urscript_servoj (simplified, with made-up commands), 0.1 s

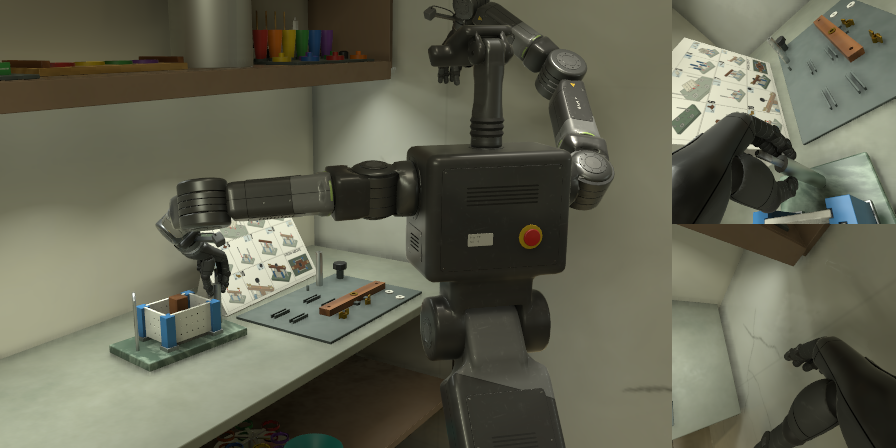R joints 129 15 -85 49 -92 94 -146, 566 -114 1408, 0 0 -100, 100 0 0, 96, tips 15 -12 123, 21 106 124, 4 106 125, -13 107 122, -28 104 102. L joints 98 95 -117 87 130 -46 -69, 368 536 927, 7 -2 -100, -79 61 -7, 14, tips 14 -32 124, 25 -64 125, 7 -59 125, -10 -43 56, -22 -42 51. Torso joints 348. Base. Camera -1399 559 1515, 96 -18 -24, -18 -98 -1
right: servoj([2.2434, 0.2536, -1.4866, 0.8524, -1.6137, 1.6466, -2.5429])
right: rq_move(0)
right: set_thumb([0.015, -0.012, 0.123])
right: set_index([0.021, 0.106, 0.124])
right: set_middle([0.004, 0.106, 0.125])
right: set_ring([-0.013, 0.107, 0.122])
right: set_little([-0.028, 0.104, 0.102])
left: servoj([1.7100, 1.6646, -2.0422, 1.5142, 2.2672, -0.7992, -1.2012])
left: rq_move(217)
left: set_thumb([0.014, -0.032, 0.124])
left: set_index([0.025, -0.064, 0.125])
left: set_middle([0.007, -0.059, 0.125])
left: set_ring([-0.010, -0.043, 0.056])
left: set_little([-0.022, -0.042, 0.051])
set_torso([0.348])
set_base([0.000, 0.000, 0.0000])

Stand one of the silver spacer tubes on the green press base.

left: rq_move(181)
left: set_thumb([0.015, -0.026, 0.124])
left: set_index([0.024, -0.070, 0.125])
left: set_middle([0.007, -0.068, 0.125])
left: set_ring([-0.010, -0.041, 0.062])
left: set_little([-0.022, -0.041, 0.054])
